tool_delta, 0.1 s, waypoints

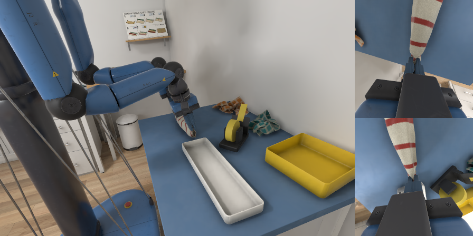R 25 333 626, 23 97 7, 93 -24 27, 4. L -46 338 867, 24 97 7, -93 25 -27, 7. Base. Camera 397, -4 42 91, 100 10 0

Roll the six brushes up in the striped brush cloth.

R501494500492499500496 L500506501508501500499 B500501500
